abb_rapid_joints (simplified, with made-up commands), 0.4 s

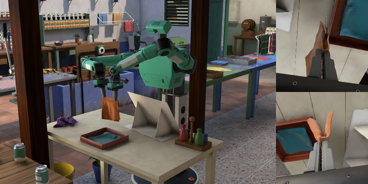R joints 84 47 -83 110 -87 82 155, 546 -156 256, 0 24 -97, -100 4 1, 3. L joints 116 7 -123 94 119 -59 -20, 552 -42 255, -1 -6 -100, 100 -4 -1, 3. Torso joints 703. Base. Camera 2283 1616 887, -74 -62 -24, -64 77 -1
T_ROB_R: MoveAbsJ [84.1,46.6,-82.8,110.5,-86.8,81.7,155.4], v10, fine, tool0;
T_ROB_R: g_MoveTo 3.3;
T_ROB_L: MoveAbsJ [116.4,7.1,-122.6,94.3,119.1,-58.8,-20.3], v10, fine, tool0;
T_ROB_L: g_MoveTo 3.2;
Set_torso [702.6];
Set_base [0.0,0.0,0.0];

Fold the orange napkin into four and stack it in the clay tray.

T_ROB_R: MoveAbsJ [84.1,46.2,-82.8,109.9,-86.8,81.7,155.2], v10, fine, tool0;
T_ROB_R: g_MoveTo 5.7;
T_ROB_L: MoveAbsJ [116.2,7.3,-122.5,93.9,119.1,-59.1,-20.7], v10, fine, tool0;
T_ROB_L: g_MoveTo 5.3;
Set_base [0.1,0.2,0.0];
